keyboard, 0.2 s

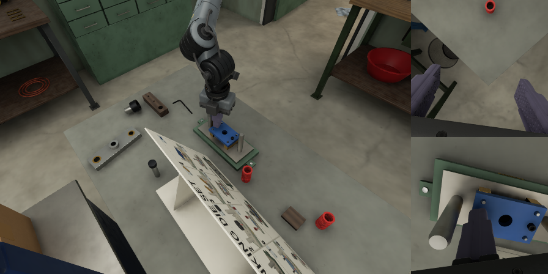R 11 554 484, -1 100 0, 90 1 -43, 0. L 402 319 160, -14 99 -8, 27 11 96, 94. Base. Camera 627, -4 79 61, 100 5 0

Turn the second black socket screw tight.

R> f3 q17
